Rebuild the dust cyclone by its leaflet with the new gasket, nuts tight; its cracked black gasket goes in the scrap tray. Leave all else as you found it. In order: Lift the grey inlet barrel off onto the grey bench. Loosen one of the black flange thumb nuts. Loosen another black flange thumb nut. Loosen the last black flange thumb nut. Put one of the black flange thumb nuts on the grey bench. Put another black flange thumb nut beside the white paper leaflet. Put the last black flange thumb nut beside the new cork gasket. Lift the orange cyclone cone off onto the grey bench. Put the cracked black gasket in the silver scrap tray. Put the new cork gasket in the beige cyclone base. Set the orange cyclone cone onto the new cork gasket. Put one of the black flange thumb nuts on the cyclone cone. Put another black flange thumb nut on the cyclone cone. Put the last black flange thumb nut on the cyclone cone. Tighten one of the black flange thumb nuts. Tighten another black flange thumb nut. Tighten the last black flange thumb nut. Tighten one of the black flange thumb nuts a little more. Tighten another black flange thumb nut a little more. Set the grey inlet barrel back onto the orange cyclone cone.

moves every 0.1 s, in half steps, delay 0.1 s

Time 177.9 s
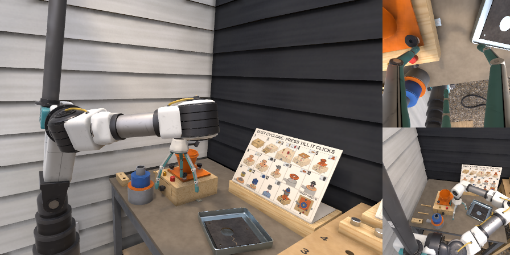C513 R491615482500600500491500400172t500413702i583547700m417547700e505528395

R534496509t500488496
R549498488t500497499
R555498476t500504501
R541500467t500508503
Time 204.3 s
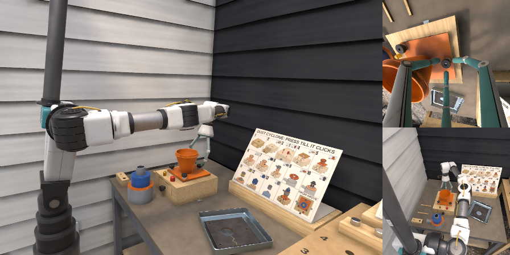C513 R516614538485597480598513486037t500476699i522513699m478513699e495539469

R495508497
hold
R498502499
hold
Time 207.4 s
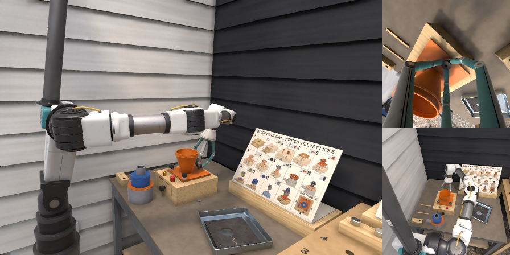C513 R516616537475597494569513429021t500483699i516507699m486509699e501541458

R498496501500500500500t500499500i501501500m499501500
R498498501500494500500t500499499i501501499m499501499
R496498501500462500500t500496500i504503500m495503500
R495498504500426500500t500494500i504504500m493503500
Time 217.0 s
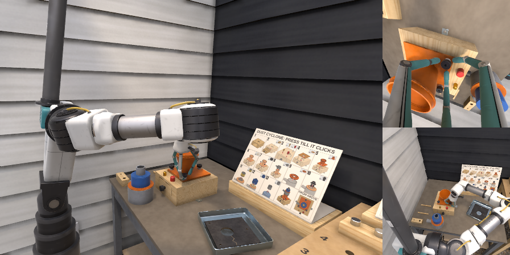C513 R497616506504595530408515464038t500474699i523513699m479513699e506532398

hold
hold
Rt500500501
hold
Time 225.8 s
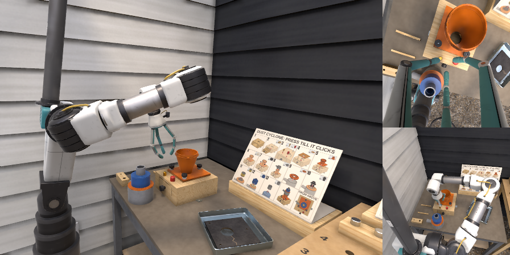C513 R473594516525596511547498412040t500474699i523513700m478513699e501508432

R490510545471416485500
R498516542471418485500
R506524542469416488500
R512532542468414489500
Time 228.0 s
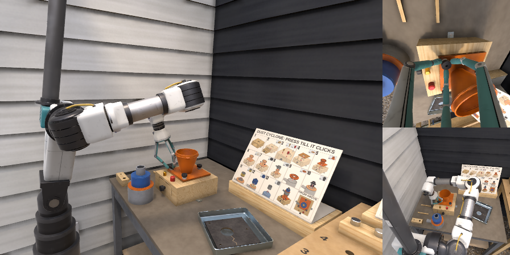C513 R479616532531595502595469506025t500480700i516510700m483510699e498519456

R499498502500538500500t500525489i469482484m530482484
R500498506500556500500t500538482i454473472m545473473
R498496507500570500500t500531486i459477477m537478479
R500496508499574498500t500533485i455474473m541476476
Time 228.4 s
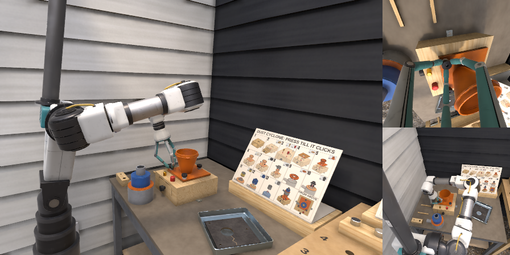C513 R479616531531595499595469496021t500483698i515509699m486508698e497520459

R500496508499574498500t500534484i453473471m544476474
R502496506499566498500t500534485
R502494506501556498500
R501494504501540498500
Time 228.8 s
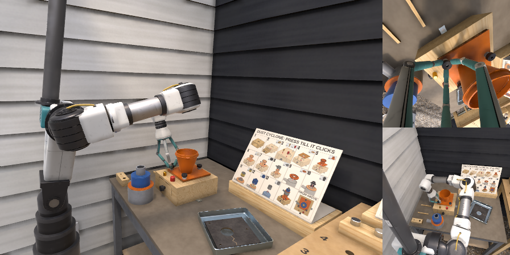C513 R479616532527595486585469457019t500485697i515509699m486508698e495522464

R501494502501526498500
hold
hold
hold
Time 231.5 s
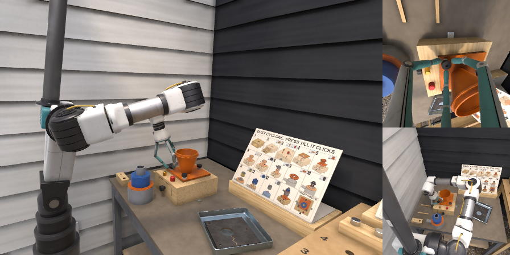C513 R479616532530595502595469506032t500478699i520511699m481511699e498520456

R499498502499518498500t500509496i489493495m511494495
R499498504499536498500t500523489i470483484m529483484
R500498506500556500500t500537481i455474471m545474471e486504531
R497496505500570500500i454476473m545473472
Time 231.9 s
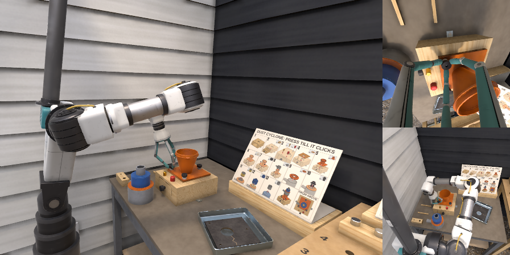C513 R479616532531595499595469496020t500483698i515507698m486509699e498520458

R499496504500576500500t500528489i462483480m537476479
R499494504499574498500t500525490i462486481m535474479
R502494506499566498500t500527489i458487479m535470477
R501496504499556498500t500530487i453486475m539466473
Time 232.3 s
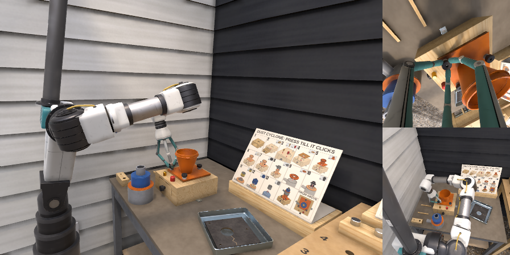C513 R479616532528595487586470460019t500485696i516503698m488513699e495521463

R501496502499540498500t500532486i451485474m541464471
R500496500499526498500i450486474m540464471
Ri450487474m540463471
Ri450488474
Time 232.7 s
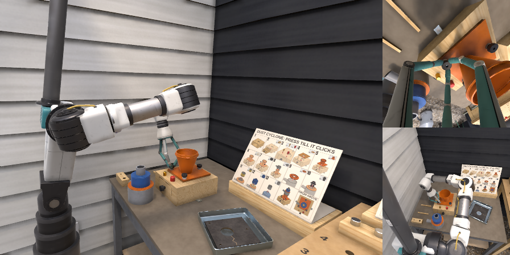C513 R479616532525595482576469442019t500485696i516503698m488512699e494522466

Ri449489474m540462471
Rt500532487i449490474m540461470
hold
hold
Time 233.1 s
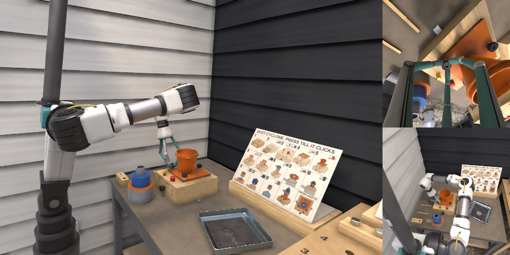C513 R479616532524595481575469441019t500485696i515504698m487512699e494523466

Rt500516494i474491490m523481488
Rt500500499i500499500m501500500
Rt500499500i501500500m499501500
Rt500499500i501502500m498501500
Ri500502500m498501500
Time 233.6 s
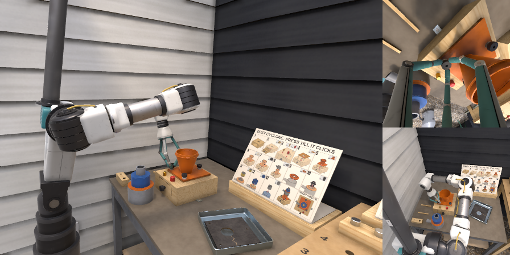C513 R479616532524595481575469441024t500482697i518504698m486513699e494522466

R498498501500494500500t500499500i500502500m498501500
R495498497500460500500t500498500i501503500m497501500
R494498493500420500500m498501500e514486469
R493498491500388500500e521478450
R493496490500378500500i501500500e525480441
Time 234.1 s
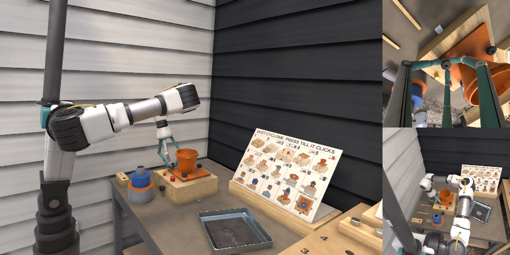C513 R480616532526595483580469449028t500480697i519507698m483514699e495522464

R496496493500408500500e523494450
R496496495500446500500i501501500m498500500e514498469
Rt500498501i502503500m496500500
R496500501t500497502i502504501m496499500
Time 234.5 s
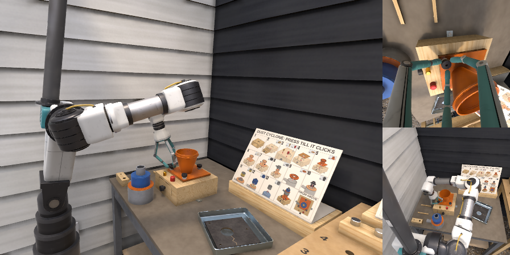C513 R480616531531595501595469503030t500479697i520507698m482514699e498519456

Rt500496502i501504501m497499500
hold
Rt500501501i498500500m502498500
Rt500507500i493497500m507495500
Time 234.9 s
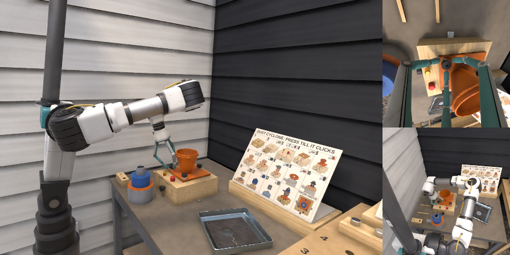C513 R479616531531595502595469506037t500475699i522512699m478513699e498519456

Rt500511500i490495500m510494500
Rt500507500i494497500m505497500
R498498501500502500500t500509497i487492495m513493495
R499498502500518500500t500524489i469482484m531482484
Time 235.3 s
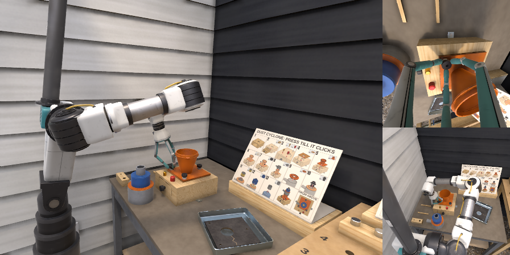C513 R479616531531595502595469506024t500482700i516510700m484510700e498519456

R499498504500536500500t500537481i454473471m547473471
R498496507499556498500t500537482i454473471
R498496507499570498500t500535484m544471472
R500494508499576498500i453474472m542468473
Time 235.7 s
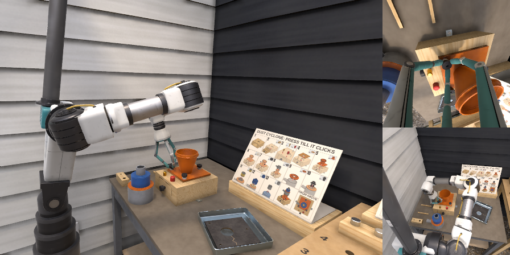C513 R479616531530595497595470492020t500485697i516508699m488512699e497520459

R500494508499576498500i451477472m539466473
R501494510501568498500i450480472m536465473
R500494508501556498500
R500494508501540498500i449481472m536464473
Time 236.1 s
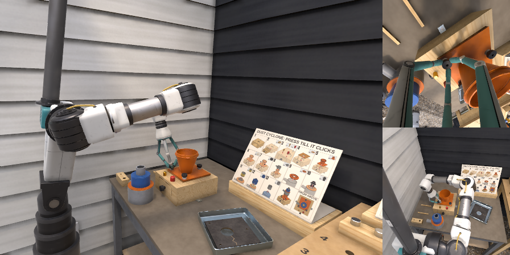C513 R479616531526595485583469453020t500485697i518505699m489510698e495522464

R502496506499526498500i448482472m539471474
R502496506500516500500
Rt500534485i447483471
hold
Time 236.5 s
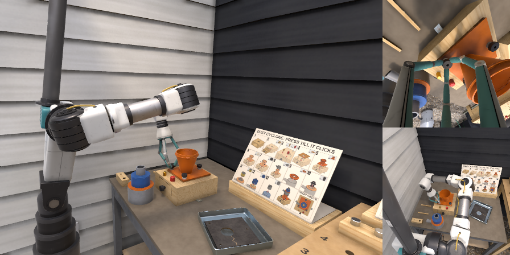C513 R479616531524595481576469442019t500485696i518505699m488508698e494523466

hold
Rt500525491i458487481m531477482
Rt500509497i485495495m511492495
Rt500499500i501500500m499500500
Rt500499500m499500500
Rt500499500i501501500m499500500
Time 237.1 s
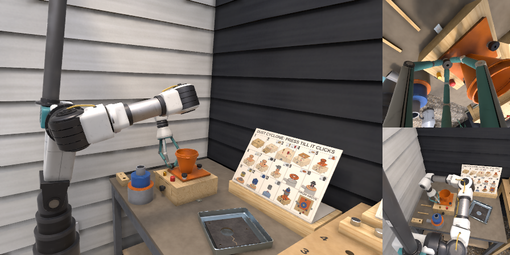C513 R479616531524595481575469442021t500485697i519506699m488509699e494523466

R500496500501496498500t500499500i502502500m499500500
R499496498501470498500t500496500i504503500m496502499
R496498495500440500500t500492501i502504500m493503499
R496498493500416500500t500491502i501504500m493503500
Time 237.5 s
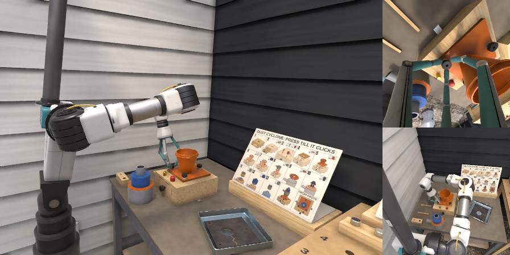C513 R479616532525595482577469444029t500480697i522508699m484511699e494522466

R494498493500408500500t500496502i500503500m496501501e517484460
R496498493500430500500t500500501i500502500m499500501e513486467
Re507492481
R498498499
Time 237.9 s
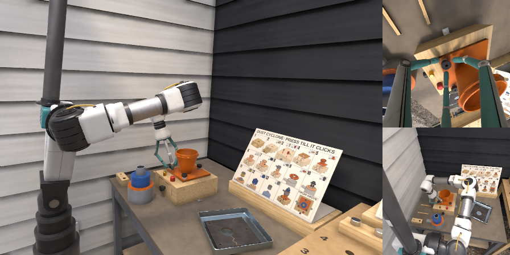C513 R479616532530595495593469482040t500473699i523512699m477513699e496520460

R496498501
hold
hold
Rt500505500i496498500m505497500
Rt500511500i491495500m509495500
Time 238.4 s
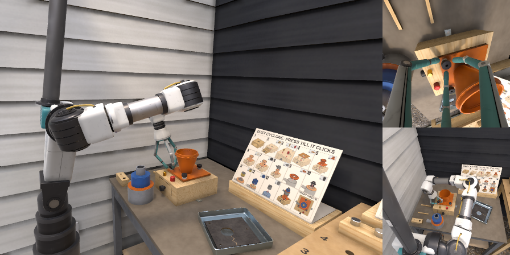C513 R479616532530595497595469489039t500474699i523512699m477513699e497519459

Rt500511500i490495500m510494500
Rt500502500i499500500m501499500
Rt500510496i486492494m514492494
R498498501499504498500t500521491i473484487m527484487
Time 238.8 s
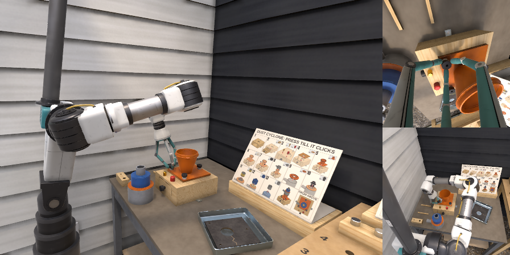C513 R479616532530595496595469489025t500482700i517510700m484509700e497519459

R499498502499516498500t500528488i464479482m536479481
R499496502499532498500i465481483
R499496504500548500500
R501496504500558500500t500527489i462482481m536475480
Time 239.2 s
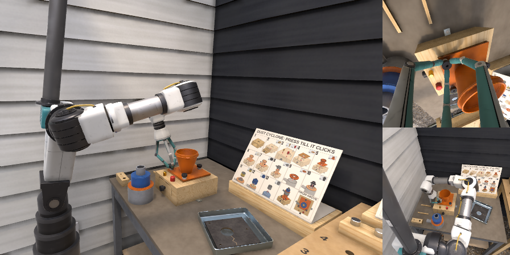C513 R479616532530595493593469480020t500485697i517506698m487511699e496520461

R502496506500562500500t500530487i456482477m539472476
R502496506499562498500t500534484i450483473m541467472
R502496506499552498500t500534484i448486473m540465471
R503494503499538498500t500533485i448490475m538461471
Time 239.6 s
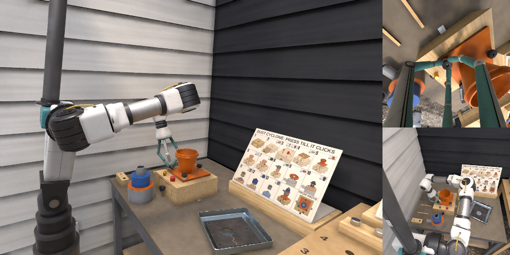C513 R479616532526595484582470452020t500486697i518499697m491515699e495522464

R503494503i447492475m537459471
R502494501499512498500i446494475m536457470
Ri446495475m536455470
R502494501t501532486i445497475m534455471
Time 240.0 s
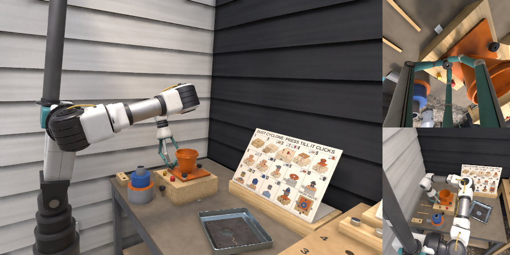C513 R479616532524595481576470442020t500486696i518499697m492515699e494522466

Rt501532486i445498475m534454470
Rt501532486i444499475m533453470
Rt501525490i456495481m531464477
Rt500509497i486498496m510488495
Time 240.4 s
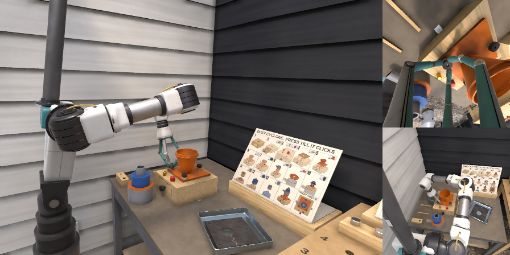C513 R479616532524595481576470442020t500486696i518500697m491515699e494523466

R502494501499504498500t500499500i501500500m500501500
Rt500499500i501501500m499501500
Rt500499500i501502500m498501500
R499490502499500498500t500500499i501502500m498500499
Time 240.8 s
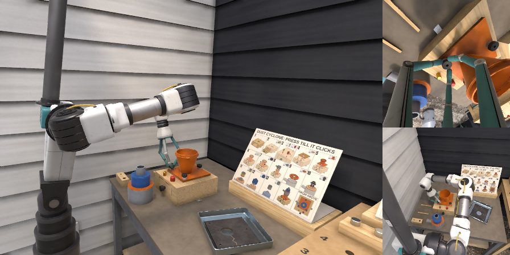C513 R479616532524595481575469441025t500482697i520499697m489517699e494522466

R495480504t500495500i504506501m493502500
R487466506t500486501i508512501m486503500
R481456506500498500500t500478502i512515502m482504501
R470452503501492504500t500479502i514515501m481505500
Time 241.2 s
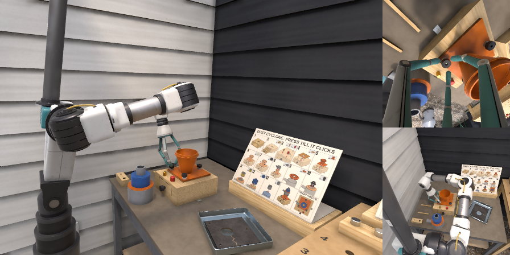C513 R479613532525595481575469441044t500471698i526509698m478519699e493521466

R461450495500484506500t500483501i515512501m483506500
R452448478499470513500t500485500i515511500m483507500
R442448458497454520500t500484500i515510500m484508500
R437454439499436525500t500483500i515509500m485508500
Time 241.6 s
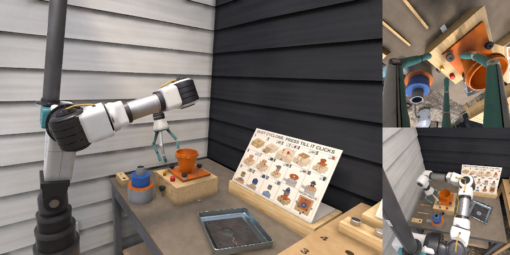C513 R473605531522596483581472449092t500447699i545525699m456526699e493518465

R432458424500422529500t500483500i515509500m485508500
R432464416503412530500t500483500i515509500m485508500e544506406
R430470410504408530500t500484500i515509500m485508500e543514402
R427476405506410529500t500484500i514508500m485508500e539520403
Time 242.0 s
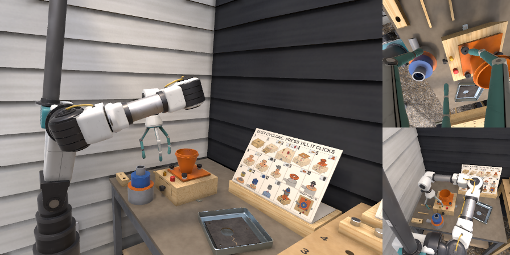C513 R462599520513599491598486487138t500423699i565537700m436537700e498516454

R424484401507416525500t500484500i514508500m485508500e537524404
R428498408507434519500i510506500m489506500
R441514423506456513500
R458526450502476508500m499501500
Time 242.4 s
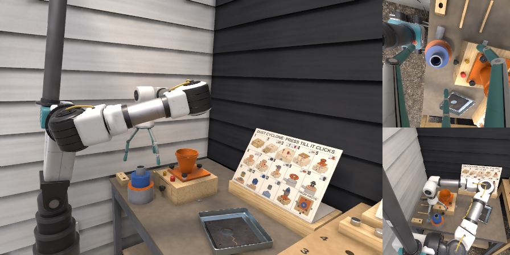C513 R450598506502600500596498530175t500405699i582547700m417547700e504519439

R476532474
R489528491
R493522498
hold
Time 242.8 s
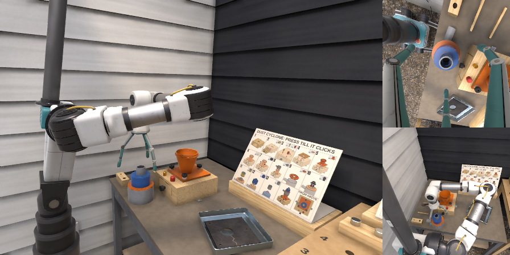C513 R446602501500600500593500536175t500405699i583548700m417548700e505523436

hold
hold
hold
R498520501
R498542501
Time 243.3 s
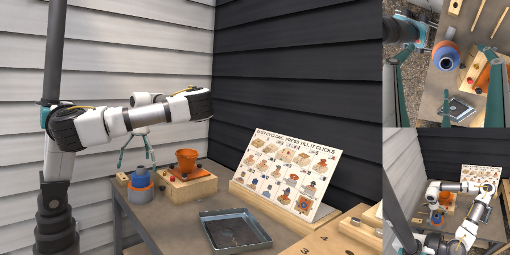C513 R446604501500600500593500536175t500405699i583548700m417548700e505524436

R498576501
R498598501e507552509
R498612501
R498614499499500498500
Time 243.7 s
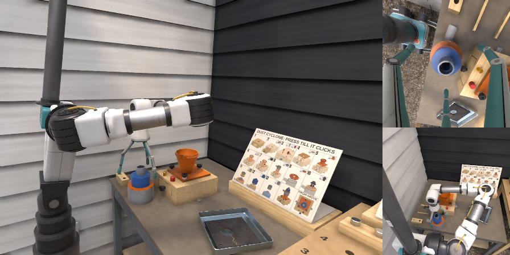C513 R446613501500600500593500536175t500405699i583548700m417548700e506529438

R498600499
R498582499
R498558501
R498538501
